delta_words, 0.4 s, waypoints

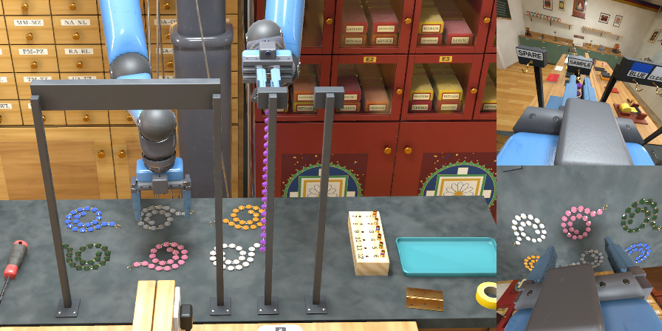R -178 1092 1415, 0 100 0, -100 0 -8, 94. L 43 746 1326, 2 0 -100, -100 0 -2, 13. Base. Camera 1213, 0 57 82, 100 -1 0

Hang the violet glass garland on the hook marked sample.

R right 0 L right 1 down 16 near 11 tipaway 0 close 3 B500500500
